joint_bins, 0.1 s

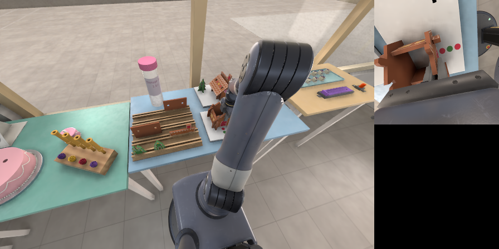R joints 29 29 96 0 55 64, 419 -198 100, 0 0 -100, -100 4 0, 8. Torso joints 517. Base. Head -14 53. Camera 13 135 668, 58 -14 -80, -24 -97 0

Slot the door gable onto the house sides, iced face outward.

128 129 128 128 127 128 12 128 128 128 128 128 128
